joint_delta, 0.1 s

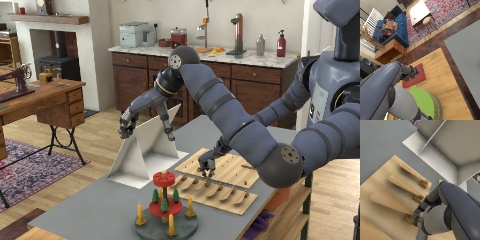R joints -5 56 -27 101 10 -55 74, 437 -421 57, 0 0 -100, 86 -52 0, 0, tips 15 37 124, 16 53 126, 7 44 69, -10 41 61, -21 40 55. L joints 80 41 -46 91 68 -93 19, 611 225 521, 0 0 -100, -94 34 0, 96, tips 15 12 123, 21 -106 124, 4 -106 125, -13 -107 122, -28 -104 102. Torso joints 908. Base. Camera 511 1235 930, 2 -94 -35, -100 -1 -3

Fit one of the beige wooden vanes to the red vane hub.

R508526504545526479477501t501505499i501494498m500500500r500500501l500500500 L500500500499500500499500 B500500500
